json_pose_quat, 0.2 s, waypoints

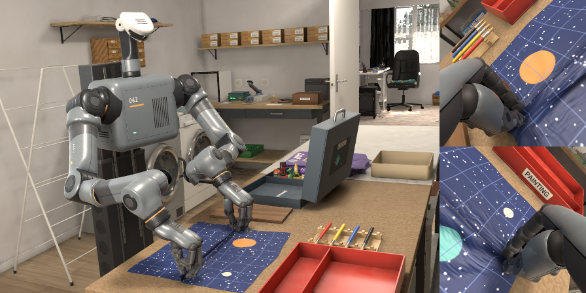R 652 -373 18, 0 -1 -100, 89 45 -1, 0, tips 16 37 124, 24 52 125, 6 52 125, -13 41 57. L 559 -74 18, 0 1 -100, -99 -13 0, 0, tips 17 -37 124, 24 -51 125, 6 -48 125, -13 -42 58. Base. Camera 1493 -1130 546, -67 71 -19, 73 68 -5
{"right": {"position": [0.652, -0.373, 0.018], "rotation": [0.000, 0.526, 0.851, -0.004], "gripper": 0.000, "thumb": [0.016, 0.037, 0.124], "index": [0.024, 0.052, 0.125], "middle": [0.006, 0.052, 0.125], "ring": [-0.013, 0.041, 0.057]}, "left": {"position": [0.559, -0.074, 0.018], "rotation": [0.003, -0.751, 0.660, 0.002], "gripper": 0.000, "thumb": [0.017, -0.037, 0.124], "index": [0.024, -0.051, 0.125], "middle": [0.006, -0.048, 0.125], "ring": [-0.013, -0.042, 0.058]}, "base": [0.000, 0.000, 0.000]}

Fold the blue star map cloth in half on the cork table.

{"right": {"position": [0.659, -0.369, 0.052], "rotation": [-0.003, 0.529, 0.849, -0.003], "thumb": [0.021, 0.073, 0.107], "index": [0.023, 0.034, 0.117], "middle": [0.006, 0.037, 0.116], "ring": [-0.013, 0.043, 0.056]}, "left": {"position": [0.567, -0.074, 0.052], "rotation": [0.003, -0.749, 0.663, 0.004], "thumb": [0.021, -0.072, 0.107], "index": [0.022, -0.033, 0.116], "middle": [0.006, -0.032, 0.115], "ring": [-0.013, -0.043, 0.056]}}
